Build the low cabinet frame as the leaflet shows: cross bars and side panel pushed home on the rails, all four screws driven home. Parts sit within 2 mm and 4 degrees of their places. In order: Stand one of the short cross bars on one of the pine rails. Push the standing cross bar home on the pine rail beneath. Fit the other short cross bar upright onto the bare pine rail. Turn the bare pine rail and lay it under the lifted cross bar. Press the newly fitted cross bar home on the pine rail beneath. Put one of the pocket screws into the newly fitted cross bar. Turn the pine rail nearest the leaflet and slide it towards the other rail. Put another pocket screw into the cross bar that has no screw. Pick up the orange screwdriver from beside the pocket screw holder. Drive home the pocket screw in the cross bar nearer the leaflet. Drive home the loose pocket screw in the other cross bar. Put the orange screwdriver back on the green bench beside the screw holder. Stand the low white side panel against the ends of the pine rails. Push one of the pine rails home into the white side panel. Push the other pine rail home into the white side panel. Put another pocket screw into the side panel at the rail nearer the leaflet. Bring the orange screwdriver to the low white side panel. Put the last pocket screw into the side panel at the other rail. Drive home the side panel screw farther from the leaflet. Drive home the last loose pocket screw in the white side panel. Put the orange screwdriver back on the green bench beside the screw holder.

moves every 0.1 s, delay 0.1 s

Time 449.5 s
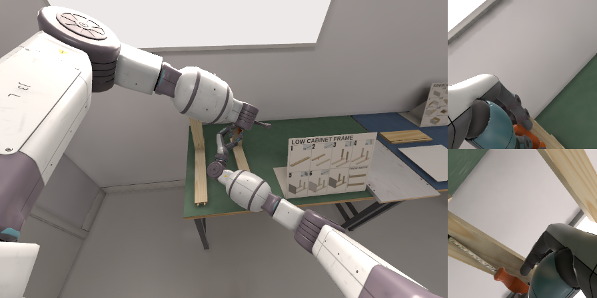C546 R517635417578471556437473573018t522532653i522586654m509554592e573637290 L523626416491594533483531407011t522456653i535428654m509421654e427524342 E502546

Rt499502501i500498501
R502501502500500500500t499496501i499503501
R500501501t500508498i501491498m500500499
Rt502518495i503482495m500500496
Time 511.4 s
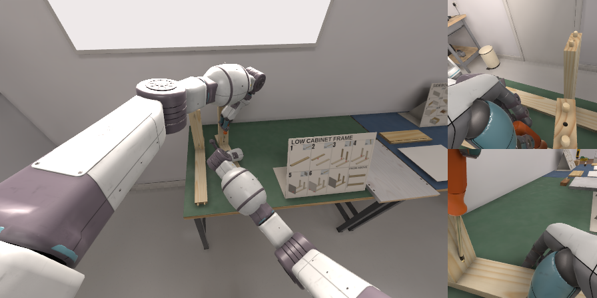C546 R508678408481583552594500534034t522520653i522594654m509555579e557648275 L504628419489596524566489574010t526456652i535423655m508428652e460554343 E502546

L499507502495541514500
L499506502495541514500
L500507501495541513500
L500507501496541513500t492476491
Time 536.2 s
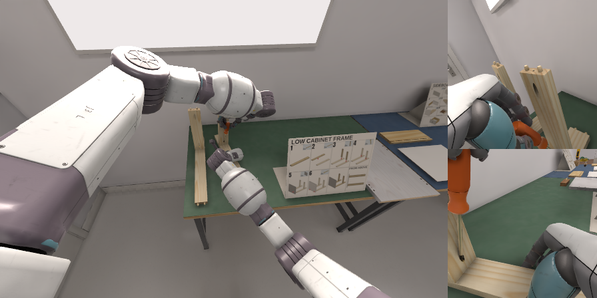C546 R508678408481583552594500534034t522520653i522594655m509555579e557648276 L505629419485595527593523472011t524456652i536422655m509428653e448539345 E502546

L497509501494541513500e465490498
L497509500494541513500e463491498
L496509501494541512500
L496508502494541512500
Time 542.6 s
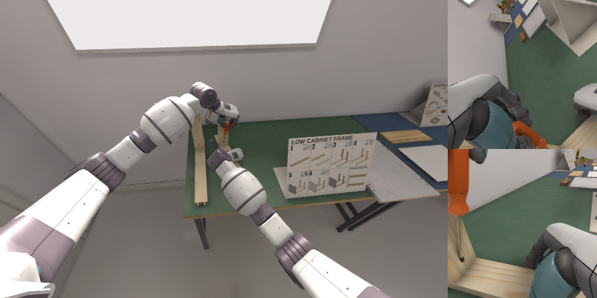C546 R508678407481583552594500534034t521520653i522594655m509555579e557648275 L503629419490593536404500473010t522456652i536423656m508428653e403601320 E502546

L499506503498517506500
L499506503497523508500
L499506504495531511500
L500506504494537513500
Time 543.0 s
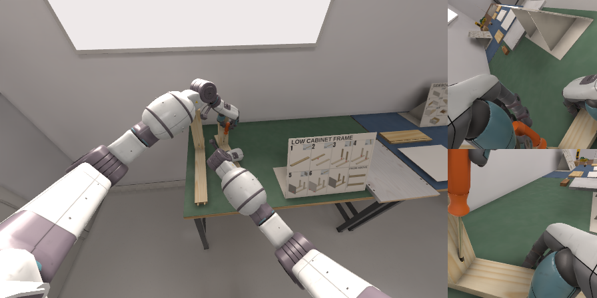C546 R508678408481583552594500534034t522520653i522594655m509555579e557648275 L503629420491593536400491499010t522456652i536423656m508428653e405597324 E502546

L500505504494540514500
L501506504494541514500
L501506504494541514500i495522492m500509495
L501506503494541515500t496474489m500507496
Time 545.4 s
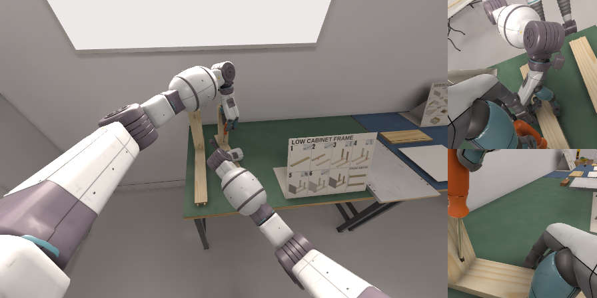C546 R508677407481583552594500534034t521520653i522594655m509555579e557648275 L504629420493595531452470582015t529459652i536418656m509428653e432572340 E502546

Lt495508501i498498499m500489502
Lt494505501i498501499m500489502
Lt495502501i498503499m500495502
L500501499500499501500i499503500m500500501
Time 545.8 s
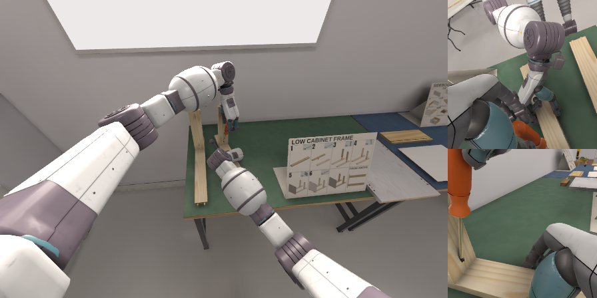C546 R508677407481583552594500534034t521520653i522594655m509555579e557648275 L504629420493595531452470582028t524465653i534416655m509417654e432572340 E502546

L501501498500499503500t498500500i500502500
L501500497500499504500
L501499497500499503500t499498500i500502500m500502500
L500499498500499502500t499495500i500505500m500505500
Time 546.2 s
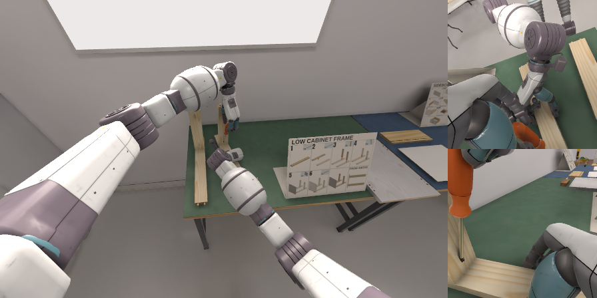C546 R508678407481583552594500534034t521520653i522594655m509555579e557648275 L504629419489594531452468582027t522465653i534418655m509418655e433571340 E502546

Li500505500m500506500
Lt500495500i500506500m500506500
Lt500501500i500506500m500501500
Lt500499499i500501499m500502499
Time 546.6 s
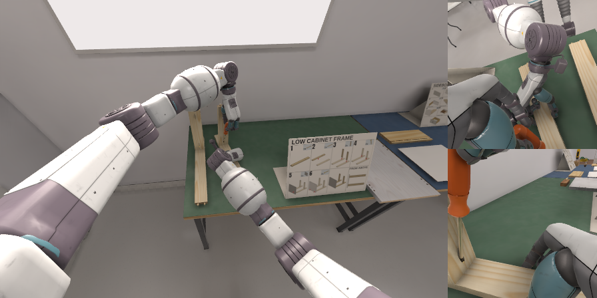C546 R508678407481583552594500534034t522520653i522594655m509555579e557648275 L504628419488594531452467581018t521462654i534423655m509423655e433571340 E502546

Lt501487496i499504498m500506497
Lt502477493i498507497m500510496
Lt502478493i498509497m500510496
hold
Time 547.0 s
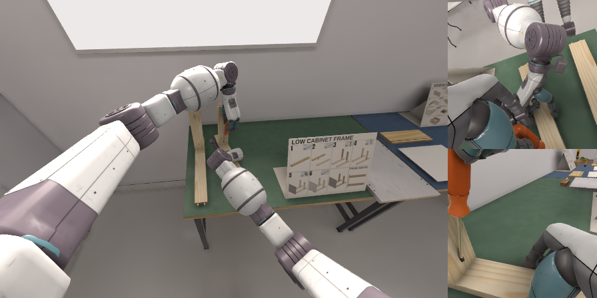C546 R508678407481583552594500534034t522520653i522594655m509555579e557648275 L504628419488594531452467581015t521459653i533424654m509424655e433571340 E502546

hold
L500503501499504501500t502481494m499511495
L500505502499509503500
L500506502498520507500t502479493i499510497
L500506502496530511500t502476492i499512496m499512495
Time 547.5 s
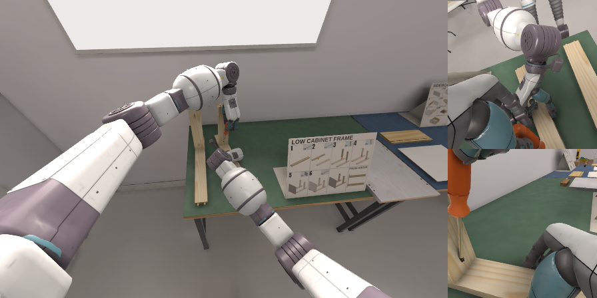C546 R508678408481583552594500534034t522520653i522594655m509555579e557648275 L504629419488594531460467585014t522459653i533424654m509424654e435570341 E502546

L501507501495536513500t502474490i498513495m499513494e538479506
L501506502495538513500t500473490i497514495m500514494e535479505
L499506502495538513500t498474490m500513495e531480503
L499506502495538514500t495475490i498517494m500511495e527482502
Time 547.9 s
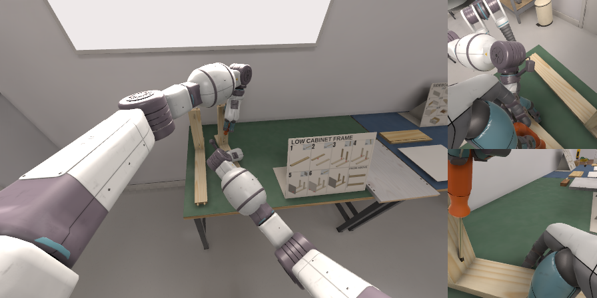C546 R508678408481583552594500534034t522520653i522594655m509555579e557648275 L504629419489594531510470595013t529458652i533422654m508427653e447562343 E502546

L499506502495538514500t492475490
L500506502495539514500
L499506502495539513500t490475490m500509496e509483501
L499506502495538513500e504480501
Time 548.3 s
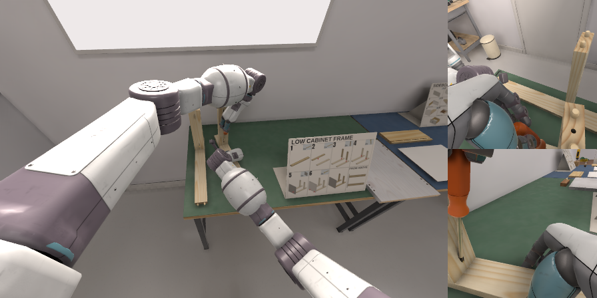C546 R508678407481583552594500535034t522520653i522594655m509555579e557648275 L504629419489594531560482578012t530457652i534422655m508428653e455556344 E502546

L498506502495538513500
L500506501495539513500t489475490m501509496
L499506502496539513500
L499506502496536513500t488475490
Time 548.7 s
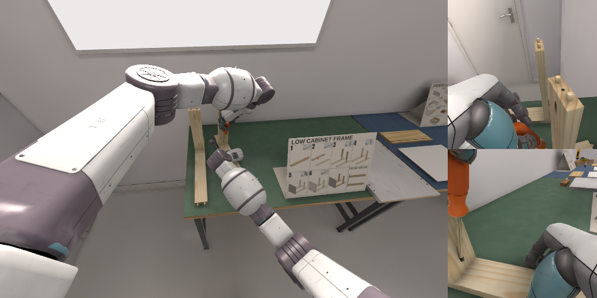C546 R508678408481583552594500535034t522520653i522594655m509555579e557648275 L504629419488594531593499537012t529457652i535422655m508427653e454548344 E502546

L499506502497524509500
L499506502498511504500t486475490
hold
L499506502
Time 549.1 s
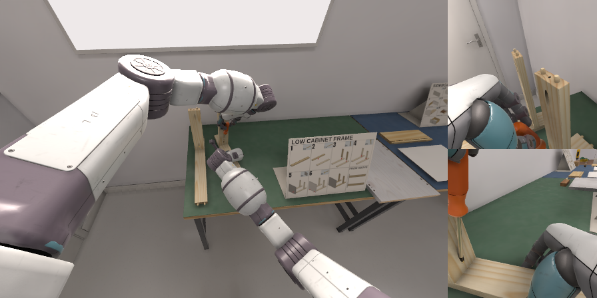C546 R508678408481583552594500534034t522520653i522594655m509555579e557648275 L504629419488594531599509511013t528457652i535422654m508426654e452544345 E502546

hold
L499506502499509503500t487475490i497516495
L499506502497524507500
L499506502496535511500
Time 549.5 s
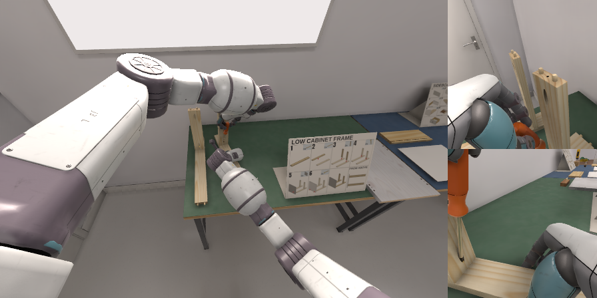C546 R508678407481583552594500535034t522520653i522594655m509555579e557648275 L504629419487594531599512504013t526458652i535423654m508425654e451543345 E502546

L499506501495539512500
L499507500495540513500t488475490e476482499
L499506501495540513500e468490499
L499507500495540512500e461500498
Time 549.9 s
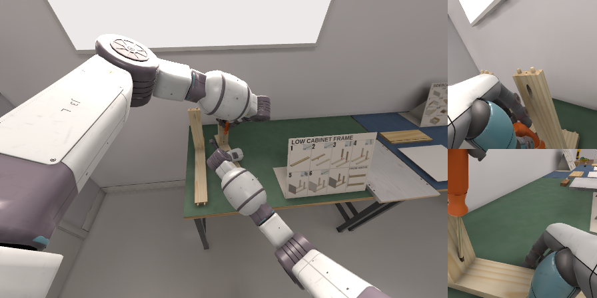C546 R508678408481583552594500535034t522520653i522594655m509555579e557648275 L504629419487594531585527454013t524458652i535424654m508425654e444535345 E502546

L498506501495540512500e459499497
L498506501495540512500e463490495
L499506501495540512500
L500506500495540512500
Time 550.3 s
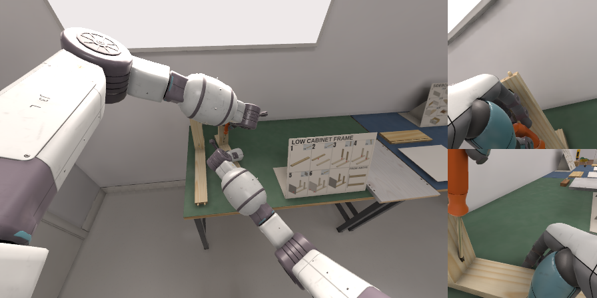C546 R508678407481583552594500534034t522520653i522594655m509555579e558649275 L504629419487594531544534417013t523458652i535425654m509425654e431532343 E502546

L499506500495540512500
L498506500494540512500
L498505501494540511500e464492490
L498505501495532509500e468500492
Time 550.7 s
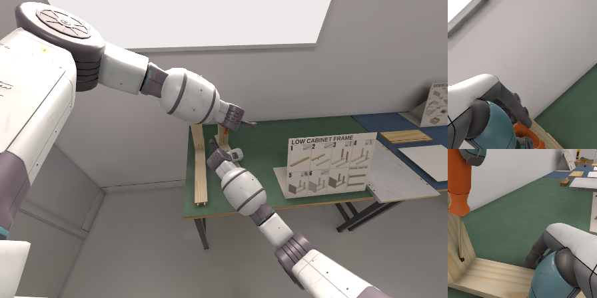C546 R508678407481583552594500534034t522520653i522594655m509555579e557648275 L504629419486594531490530405013t523458652i535425654m509425654e420523341 E502546

L498505500497518504500e480504495
Le492503498
hold
hold
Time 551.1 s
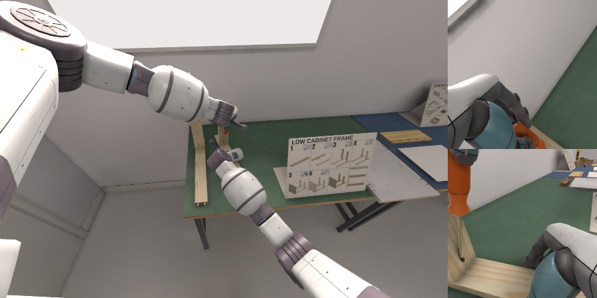C546 R508678407481583552594500534034t522520653i522594655m509555579e557648275 L504629419488594531468526409013t523458652i535425654m509425654e412522338 E502546

L500504500501491496500
L499503499503481493500
L501501498503479493500
L502498498502484495500
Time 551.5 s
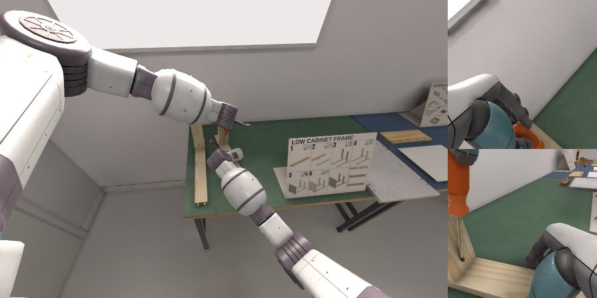C546 R508678407481583552594500534034t522520653i522594655m509555579e558648275 L504629419488594532486530406013t520458652i534427654m509423654e413525339 E502546

L503494497501489497500t493475490i497510496m500515494
L502489495501491498500
L500486489502484493500t505477492i499504498m499519492
L498485485504473487500t511476493i499503499m498521492e507505503
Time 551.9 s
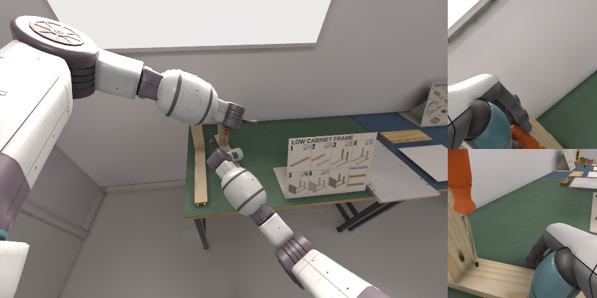C546 R508678407481583552594500534034t522520653i522594655m509555579e557648275 L504626417488594532503532405009t505456650i532434651m511420656e415527340 E502546

L495490483505460481500
L494495486505451477500t514476493m497521491
L491500490504446475500
L488502494502444474500t515476492m497522490
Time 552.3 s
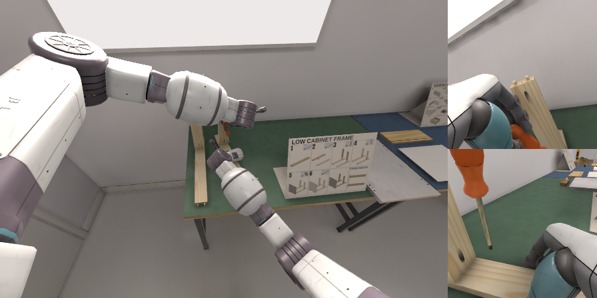C546 R508677407481583552594500534034t522520653i522594655m509555579e557648275 L502621411497594534562528427009t508456651i533433652m511420656e418533341 E502546

L487504496500444474500e514533503
L489504497499444474500t514474492i499506498e512528501
L491502498498445475500
L491503498496445474500
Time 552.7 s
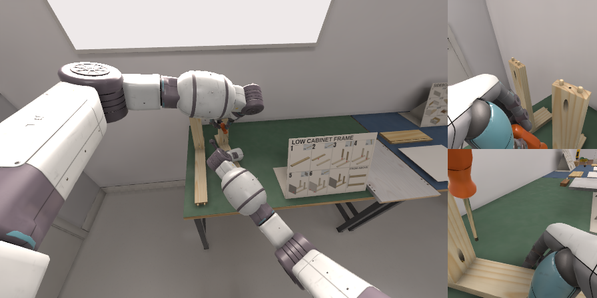C546 R508677407481583552594500534034t522520653i522594655m509555579e557649275 L498622410506593536600496493012t514457652i534430653m511421656e422546342 E502546

L492503498495446474500t510473490
L492503499494446475500
L495502500493447475500
L497502501492447476500t509472489i497510496
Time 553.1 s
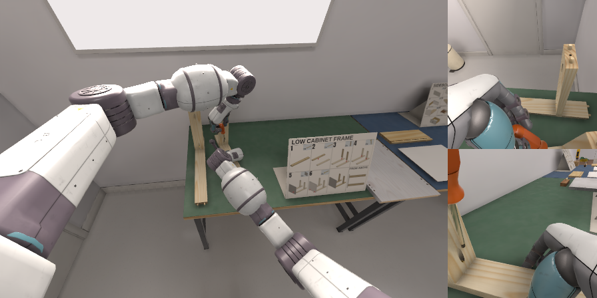C546 R508678407481583552594500534034t522520653i522594655m509555579e557648275 L496622409511592537571466562013t517458653i534429654m511422656e422558341 E502546

L499501501492447477500
L500500501493446477500
L501500502493446478500
L503500502493447479500
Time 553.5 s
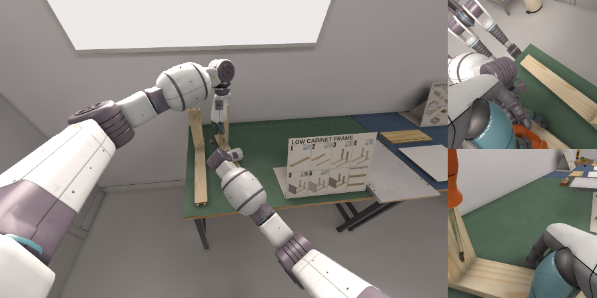C546 R508678407481583552594500534034t522520653i522594655m509555579e557648275 L496622409512592538498462592013t520458653i534427654m511423656e416568338 E502546

L505499502494447480500
L508499502495446481500
L509498503496446483500
L510499503497446484500
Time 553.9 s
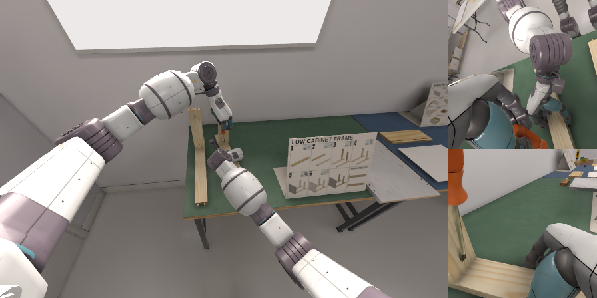C546 R508678407481583552594500534034t522520653i522594655m509555579e557648275 L498622410506592538428478566013t521458653i534427654m511423656e405579331 E502546

L512498503499447485500t507472489m497520490e477529478
L514499503500450486500e495547476
L514501505501456490500e512553479
L514504508501462494500e518539487
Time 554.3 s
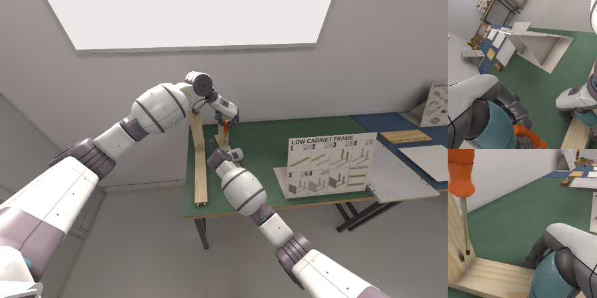C546 R508678407481583552594500534034t522520653i522594655m509555579e558648275 L503621412496593536400495502013t523459653i534426654m508425655e398590324 E502546

L508506512502475497500t503472489m499517491
L502509513
L497510509
hold
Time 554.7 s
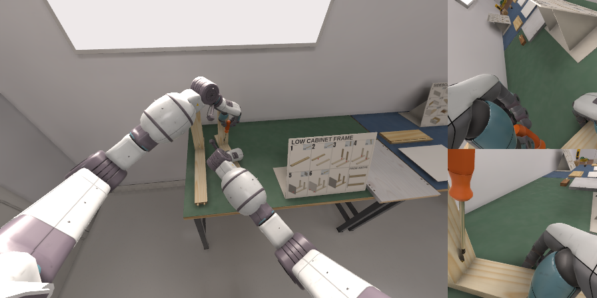C546 R508678407481583552594500534034t522520653i522594655m509555579e557648275 L504624416489593535404498473013t525459653i534426654m508425654e404600321 E502546

L500500501t501472489m500516492
hold
hold
hold
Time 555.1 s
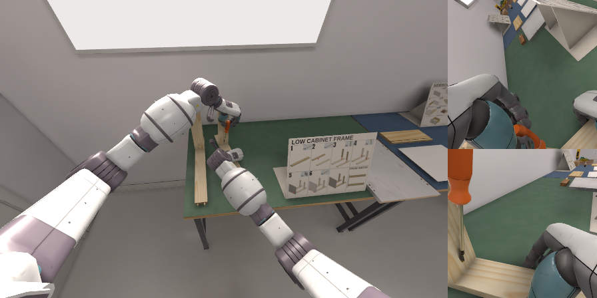C546 R508678407481583552594500534034t522520653i522594655m509555579e557648275 L504625416489593535404498474013t524459653i534426654m508425655e404601320 E502546

L498504503499499500500
L498508506t500472489
L498509506
L499507504499500500500
L499505502
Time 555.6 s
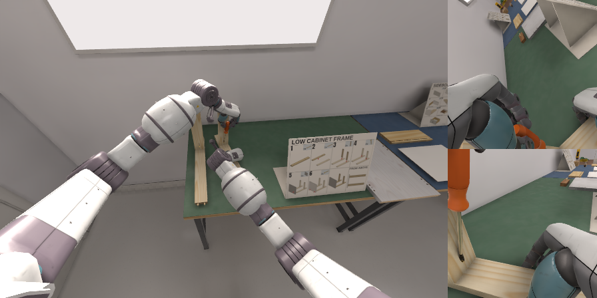C546 R508678407481583552594500534034t522520653i522594655m509555579e557648275 L504627418489593534404498473013t524459653i534426654m508425655e405601320 E502546

L499505501500501500500
L499506501500505502500t499472490
L499507502499510503500
L499507503497516506500
